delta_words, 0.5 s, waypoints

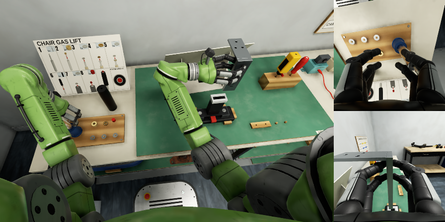R 248 395 401, 99 1 10, 10 0 -99, 5, tips 19 -9 146, 18 12 145, -18 12 145, -18 -9 146. L -417 586 299, -3 100 0, -100 -3 6, 44, tips 18 33 148, 18 -27 147, -18 -27 147, -18 23 147. Base. Camera 745, 0 86 50, 100 1 0

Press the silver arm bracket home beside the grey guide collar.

R left 5 up 2 tipaway 0 close 5t500531480i500456467m500456466r500543466 L left 4 down 2 close 6t499494500i500500500m500500500r500541497 B500500501
